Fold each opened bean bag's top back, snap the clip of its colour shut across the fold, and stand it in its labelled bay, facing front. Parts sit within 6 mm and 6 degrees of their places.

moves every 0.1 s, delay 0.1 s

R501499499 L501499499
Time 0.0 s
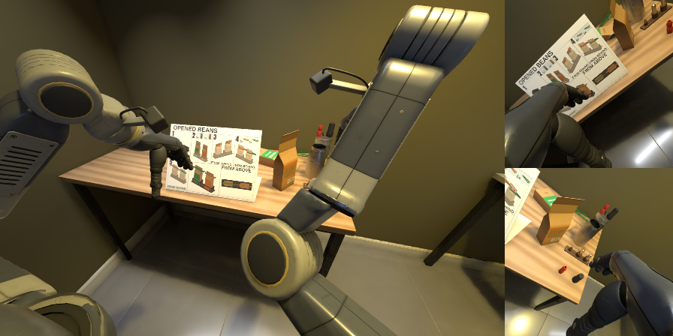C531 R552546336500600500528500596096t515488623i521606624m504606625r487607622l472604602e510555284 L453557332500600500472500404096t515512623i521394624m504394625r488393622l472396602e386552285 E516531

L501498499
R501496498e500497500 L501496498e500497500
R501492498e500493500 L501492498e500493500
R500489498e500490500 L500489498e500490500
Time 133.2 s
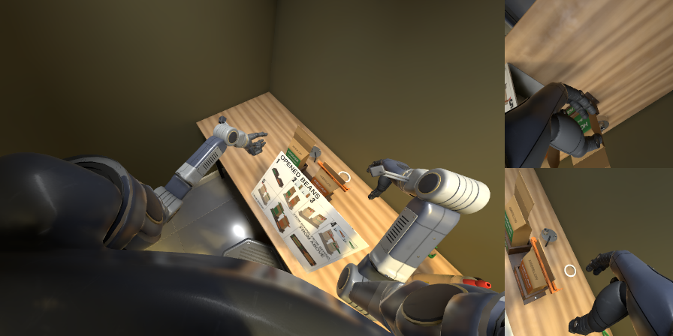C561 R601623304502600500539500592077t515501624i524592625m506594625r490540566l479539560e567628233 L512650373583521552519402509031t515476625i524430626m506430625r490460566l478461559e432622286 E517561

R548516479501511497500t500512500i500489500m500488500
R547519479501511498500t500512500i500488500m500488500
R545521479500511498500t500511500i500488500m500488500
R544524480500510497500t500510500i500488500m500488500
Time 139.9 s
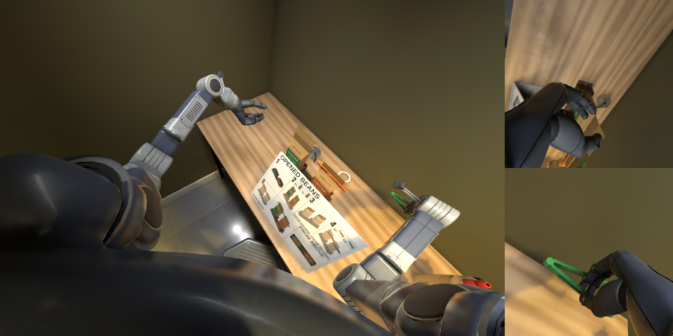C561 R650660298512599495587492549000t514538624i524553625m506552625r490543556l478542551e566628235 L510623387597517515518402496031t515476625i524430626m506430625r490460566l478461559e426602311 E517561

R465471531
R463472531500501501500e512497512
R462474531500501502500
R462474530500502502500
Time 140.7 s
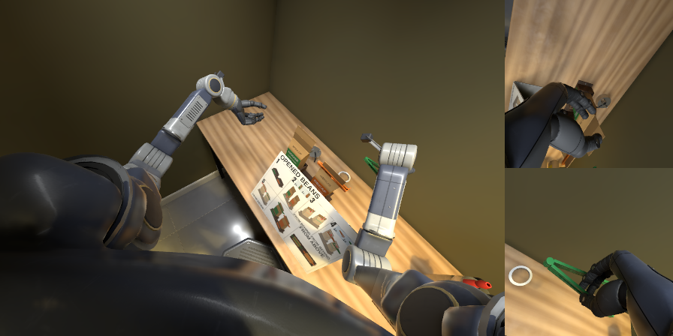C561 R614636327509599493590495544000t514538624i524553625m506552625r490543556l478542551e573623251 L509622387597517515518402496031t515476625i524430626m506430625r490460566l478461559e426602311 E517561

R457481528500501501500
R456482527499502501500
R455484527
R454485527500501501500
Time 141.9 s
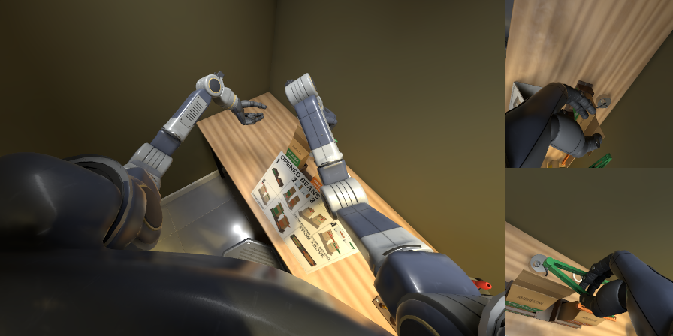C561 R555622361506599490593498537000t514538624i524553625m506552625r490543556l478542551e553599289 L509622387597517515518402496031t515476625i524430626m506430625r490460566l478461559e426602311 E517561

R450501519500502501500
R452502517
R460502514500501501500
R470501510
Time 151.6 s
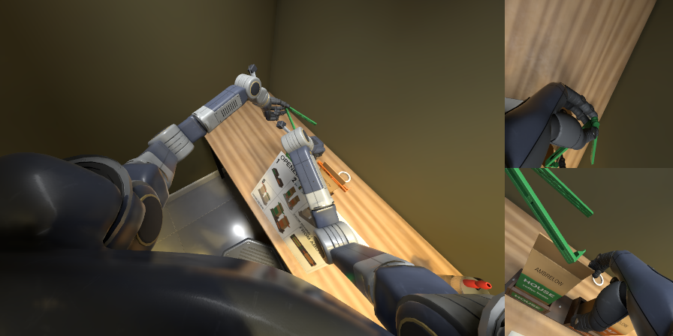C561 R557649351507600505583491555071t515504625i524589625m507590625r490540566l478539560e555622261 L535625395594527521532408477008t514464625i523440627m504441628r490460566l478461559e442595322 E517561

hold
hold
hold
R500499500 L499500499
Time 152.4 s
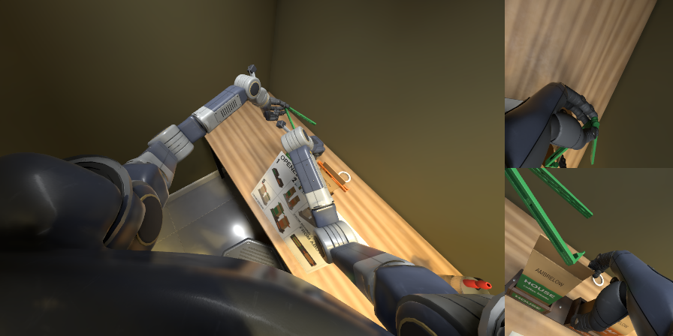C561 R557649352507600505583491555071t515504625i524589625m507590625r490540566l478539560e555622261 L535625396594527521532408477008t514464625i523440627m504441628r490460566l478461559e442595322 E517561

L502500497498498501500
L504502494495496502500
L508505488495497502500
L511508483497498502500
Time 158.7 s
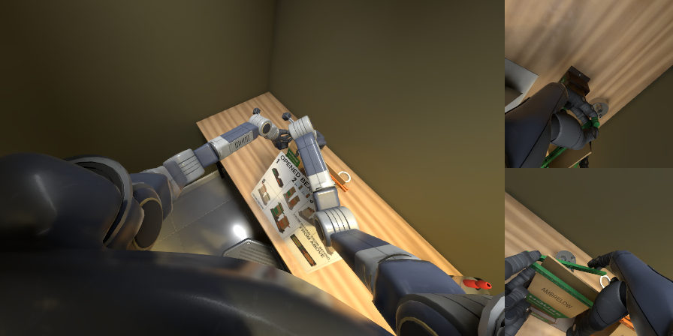C561 R561653361501600499584500555096t515488623i524604625m507607625r490540566l478539560e555617270 L545653382590523538523403505008t513464625i523440627m504441628r490460566l478461559e448609311 E517561

hold
Rt502506501i497501499m497496500
Rt503512502i498501499m497490501
Rt504524504i499490503m497490501
Rt501519503i503490503m498494502
Rt501520501i502490502m498495502
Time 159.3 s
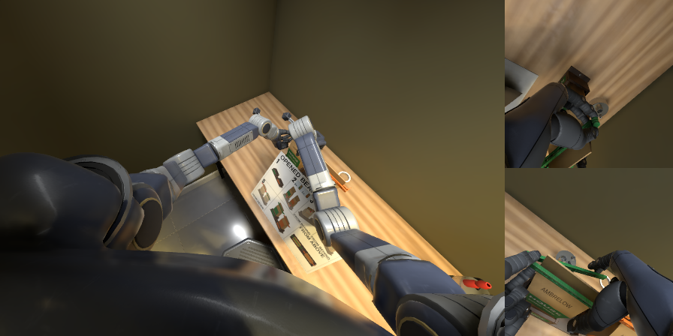C561 R561653361501600499584500555077t518505626i522596627m503597626r490540566l478539560e555617270 L545653382590523538523403505008t513464625i523440627m504441628r490460566l478461559e448609311 E517561

Rt501520500i501490502m499495502
Rt502519499i499490501m500493501
Rt503518498i499490501m500493501
Rt502517497i499490500m500493501
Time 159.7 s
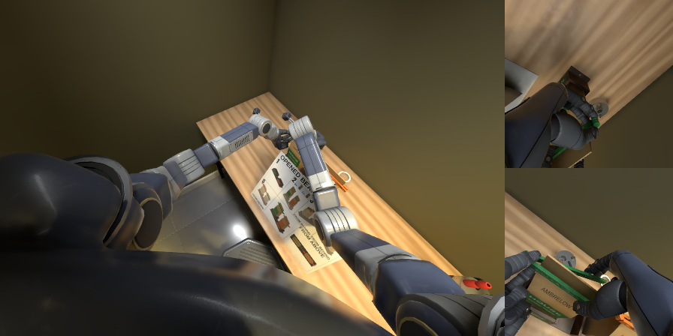C561 R561653361501600499584500555046t519526627i523584629m502591628r490540566l478539560e555617270 L545653382590523538523403505008t513464625i523440627m504441628r490460566l478461559e448609311 E517561

R500500499t501519497i499490500m500493501
Rt500519496i499490500m501493501
Rt498519496i499490499m501492500
Rt497518496i499490499m501492500r501499500
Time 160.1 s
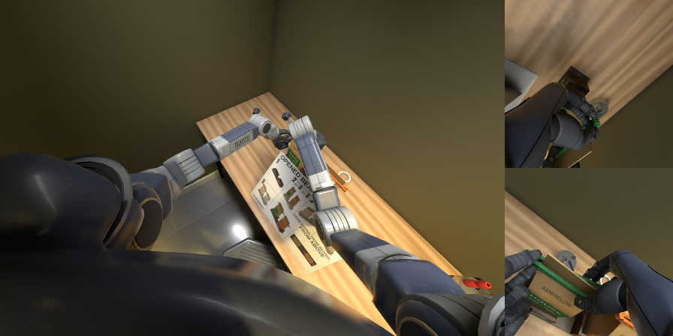C561 R561653361500600499583500555031t519531627i522572629m503582629r490541567l478539560e555617271 L545653382590523538522403505009t513464625i523440627m504441628r490460566l478461559e449609312 E517561

Rt497517496i500490499m500492500
Rt497513497i500490498m500492499
Rt497509498i500494499m500492499r500499500
Rt497503499i500500499m500492499
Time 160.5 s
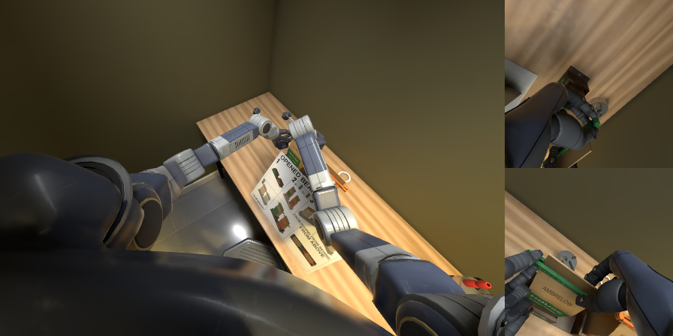C561 R561652362500600499583500555015t517535627i522559628m503571629r491541566l478539560e555617271 L545653382590523538522403505009t513465625i523440627m504441628r490460566l478461559e449609312 E517561

Rt497498499m500493499
Rt497494499i499503500m501493498 Lt500498500i500501500m500503499
Rt497494499m501492498 Lt501500500i500499500m500499500
Rt499501499m501493499 L497498497t500501500i500498500m500498500
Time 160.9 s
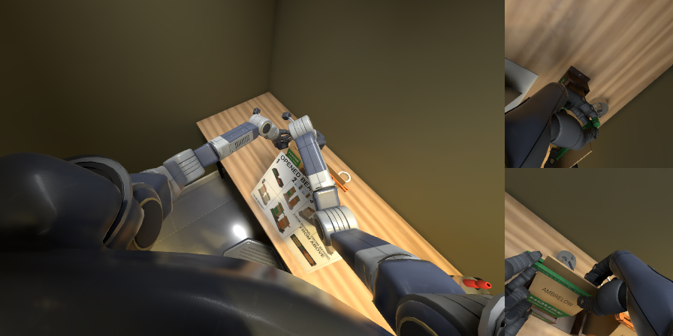C561 R561652362501600499584500555016t514530626i521562627m504562627r490540565l478539560e555616271 L545653382589523538522403505010t513466625i523440627m504441628r490460566l478461559e449609311 E517561

Rt504508499m500494499 L492496495t500502500i500497500m500497500
Rt507509499m500496499 L484495492t500503500i499496500m499496500
Rt506510499m500494497 L477493489t500507499i500494499m500492499
Rt504515497m500492496 L475493488t501509499i500492499m501490498
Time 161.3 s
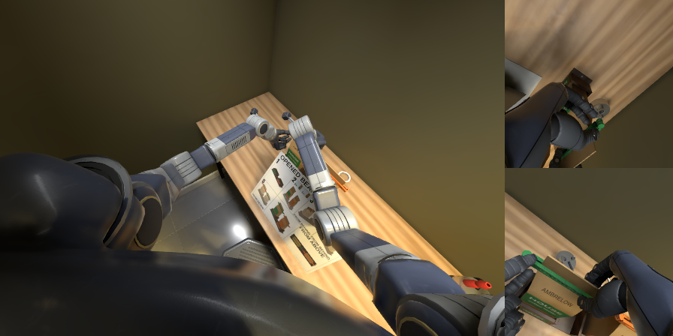C561 R561652362501600499584500555012t518533626i521562628m504557627r490540565l478539560e555617271 L540652379589523538523403505017t513468625i522436627m504437628r490460566l478461559e443612307 E517561

Rt502517495m500491495 L478493490i501494499m502493498e482505488
Rt501518494 L486495493t501504500m502497499
Rt500517495m502491496 L494498496i501500499m501500499
Rt499518494
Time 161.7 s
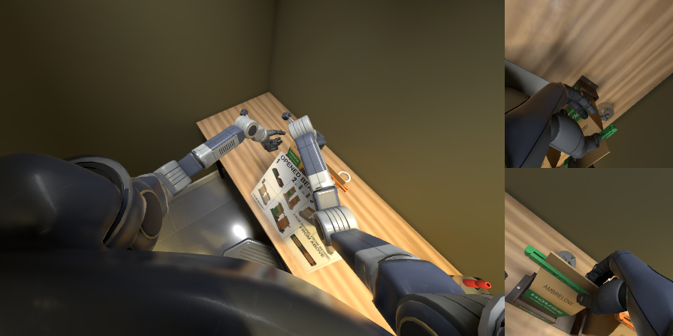C561 R561653362501600499583499555009t518536626i521562628m503558626r490540565l478539560e555617271 L532650376589523538522403505032t514476624i523429626m506429626r490460566l478461559e438614303 E517561

Li500501500
hold
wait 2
L501500500
hold
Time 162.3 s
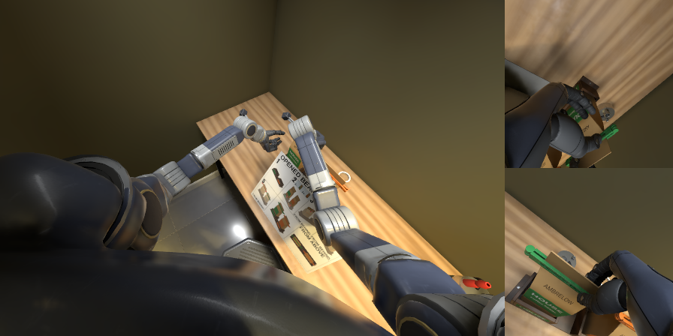C561 R561652362501600499583500555009t518537626i521562628m505558627r490540565l478539560e555616271 L532650376590523538522403505031t514477624i523430625m506430625r490460566l478461559e438614303 E517561

hold
hold
Rt497504499i503489498m502497499
Rt498509497i502490497m501495497r499500500l501500499
Rt498511497r500500497l501500497
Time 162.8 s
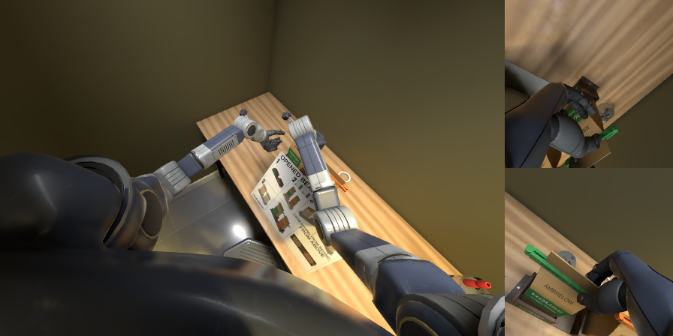C561 R561653362501600499584500555009t518535626i523559628m506559627r490540565l478539560e555617271 L532650376590523538522403505031t514477624i523430625m506430625r490460566l478461559e438614303 E517561

Rm500495497
Rm500495498r500500497l500500497
Rt499512496r500500497
Rl500500498
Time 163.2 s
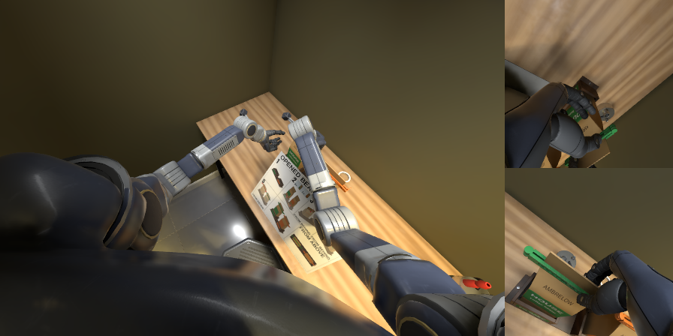C561 R561653362501600499584500555008t518535626i524559627m506558626r490540562l479540556e555617271 L532650376590523538522403505031t514477624i523430625m506430625r490460566l478461559e437614303 E517561

hold
Rt500512497r500501499l500501498
hold
R501499498
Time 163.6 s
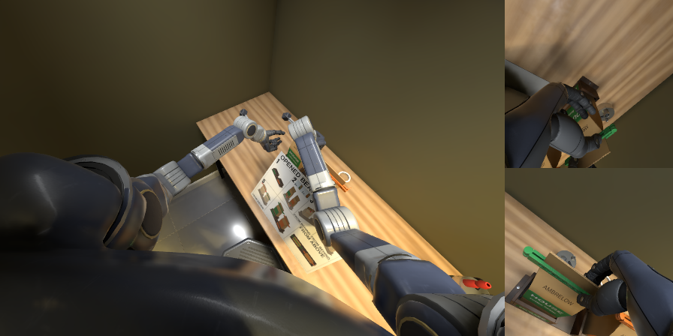C561 R561653361501600499584500555008t518535626i524559627m506558626r490541560l478540554e555617271 L532650376590523538522403505031t514477624i523430625m506430625r490460566l478461559e437614303 E517561

R502499498
R503500498
R504500497
hold
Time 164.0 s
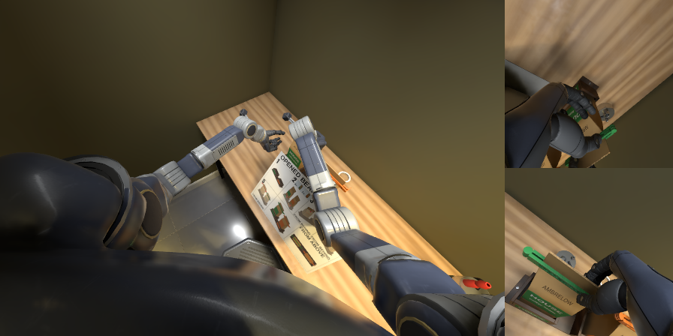C561 R562653361501600500584500555008t518535626i524559627m506558626r490541559l478541554e556617270 L532650376590523538522403505031t514477624i523430625m506430625r490460566l478461559e437614303 E517561

hold
hold
R501500498
R501500497
R502500496
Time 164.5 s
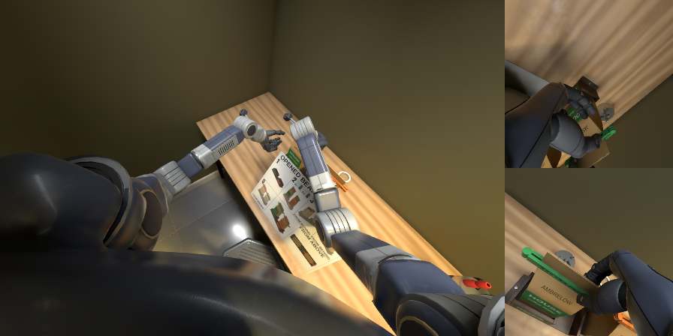C561 R562653361501600499584500555008t518535626i524559627m506558626r490541559l478541554e556617270 L532650376590523538522403505031t514477624i523430625m506430625r490460566l478461559e437614303 E517561

R502499496
hold
hold
hold
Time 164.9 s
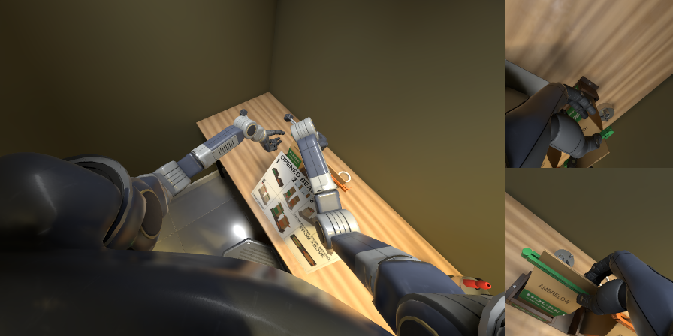C561 R563653360501600499584500555008t518535626i524559627m506558626r490541559l478541554e556618269 L532650376590523538522403505031t514477624i523430625m506430625r490460566l478461559e437614303 E517561

Rt500506498i500497499m500497499 L494495496
Rt501500500i500499500m500499500 L487490493
R500498499t500499500i500502500m500502500 L482487491
R500496499t500498500i499503500m500503500 L480485490
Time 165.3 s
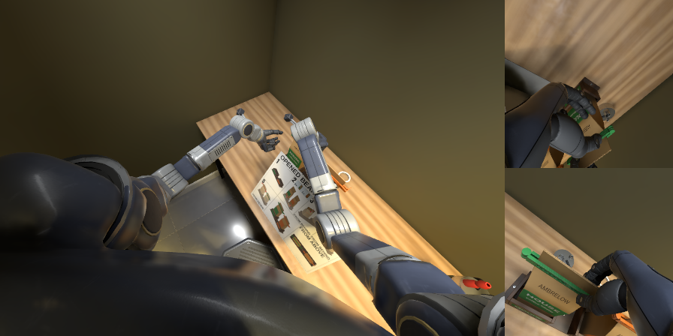C561 R563653360501600499584500555011t518533626i524559627m507559626r490541559l478541554e556618269 L527647374589523539522403505031t514477624i523430625m506430625r490460566l478461559e434615300 E517561

R500491499t500497500i499504500m500504500 L482486491
R500485499t499493499i500507500m500507500r500500502l500500501 L486489493
R500477499t498487498i500512499m500514499r500500503l500500503 L493494495
R500471499t498488499i500512499r500500503 L498498498
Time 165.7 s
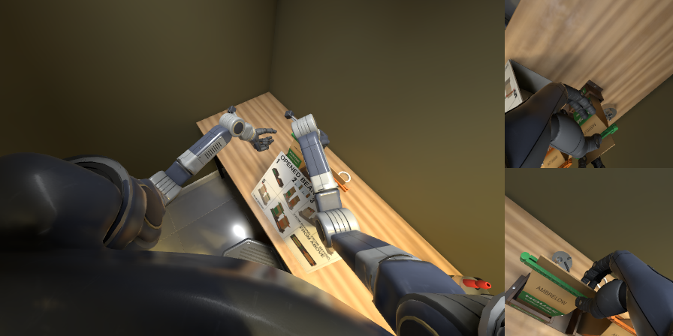C561 R563646360501600500584499555026t517526625i524567626m507568626r490541561l478540555e556617271 L521642371589523538523403505031t514477624i523430625m506430625r490460566l478461559e431617296 E517561

R501469498i500507499m500507499r499500503
R501468498t499498500l500500502
R500468499r500500502
R500469499r500500502
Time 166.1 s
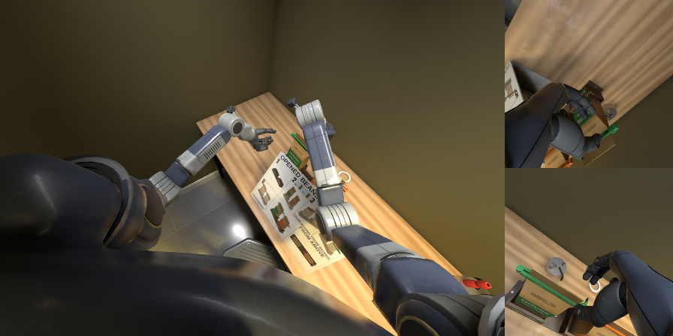C561 R563633360501600500584499555040t516519625i524574625m507575625r490541564l478540558e556614275 L520642371589523538523403505031t514477624i523430625m506430625r490460566l478461559e431617296 E517561

R500474498
R500480499r500499501l500499501
R500490499
Rl501499501
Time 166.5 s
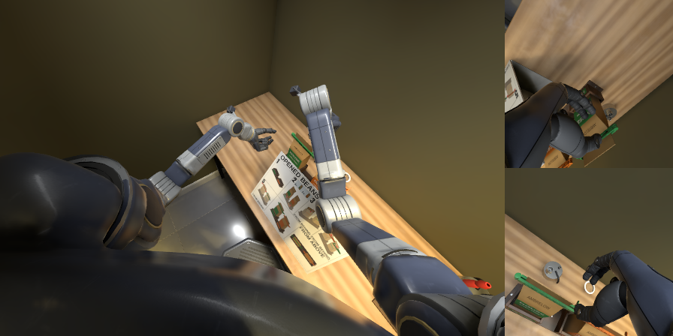C561 R563624360501600500584499555040t516519625i524574625m507575625r490540566l478540559e556611278 L520642372590523538522403505031t514477624i523430625m506430625r490460566l478461559e431617296 E517561

hold
hold
R501499498
hold
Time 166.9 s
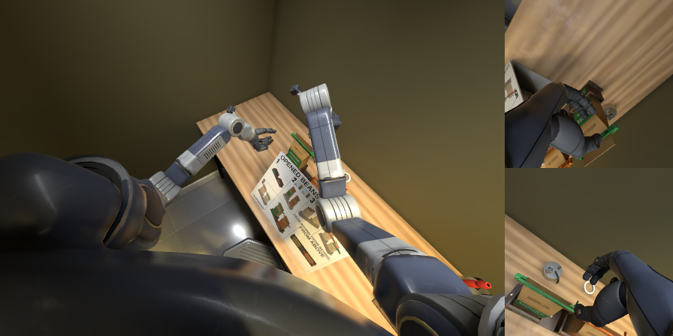C561 R563624360501600499584500555040t516519625i524574625m507575625r490540566l479539559e556611278 L520642371590523538522403505031t514477624i523430625m506430625r490460566l478461559e431617296 E517561

hold
hold
hold
hold
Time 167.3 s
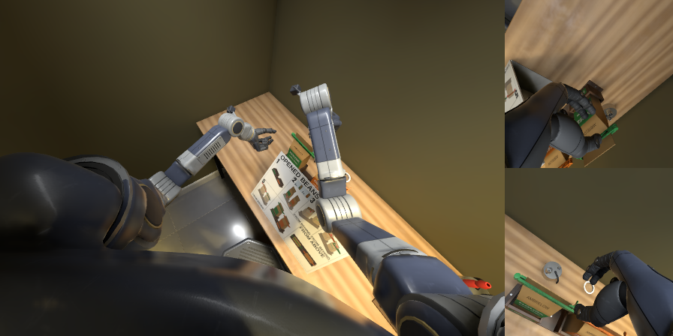C561 R563624360501600499584500555040t516519625i524574625m507575625r490540566l479539559e556611278 L520642371590523538522403505031t514477624i523430625m506430625r490460566l478461559e431617296 E517561

done
